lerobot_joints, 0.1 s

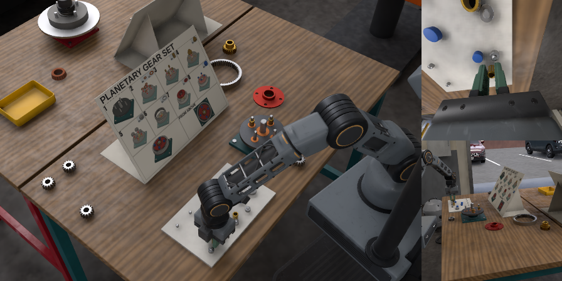R joints -69 41 84 0 55 148, 245 493 30, 0 -1 -100, -98 -20 0, 15. Torso joints 459. Base. Camera -256 920 1189, 50 -42 -76, -63 -77 0
{"j1.pos": -69.5, "j2.pos": 41.2, "j3.pos": 84.5, "j4.pos": -0.2, "j5.pos": 54.7, "j6.pos": 147.9, "grip.pos": 16, "t1.pos": 459.4, "forward.pos": 0.0, "left.pos": 0.0, "turn_left.pos": 0.0}

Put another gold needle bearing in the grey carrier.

{"j1.pos": -69.1, "j2.pos": 38.4, "j3.pos": 84.6, "j4.pos": -0.2, "j5.pos": 57.3, "j6.pos": 147.5, "grip.pos": 8, "t1.pos": 459.5, "forward.pos": 0.0, "left.pos": 0.0, "turn_left.pos": 0.0}
